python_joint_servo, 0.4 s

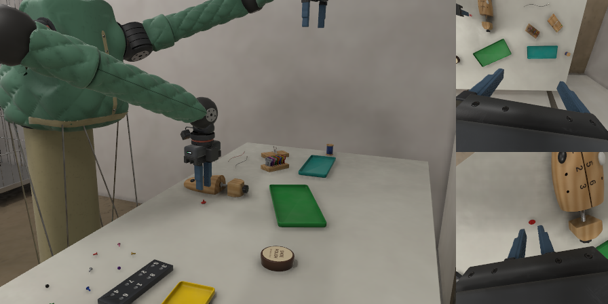R joints 94 32 -115 109 -95 66 -102, 694 -56 63, 0 0 -100, 0 100 0, 24. L joints 123 53 -108 91 109 -99 36, 805 393 519, 0 0 -100, 0 100 0, 110. Torso joints 713. Camera 1408 -906 459, -57 78 -26, 81 59 0
right.servo_j([1.635, 0.552, -2.014, 1.900, -1.665, 1.160, -1.784])
right.gripper.move(0.024)
left.servo_j([2.147, 0.923, -1.879, 1.583, 1.906, -1.721, 0.632])
left.gripper.move(0.110)
torso.move(0.713)

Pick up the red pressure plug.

right.servo_j([1.620, 0.547, -2.022, 1.890, -1.678, 1.149, -1.783])
right.gripper.move(0.020)
left.servo_j([2.144, 0.924, -1.880, 1.585, 1.905, -1.718, 0.632])
torso.move(0.715)
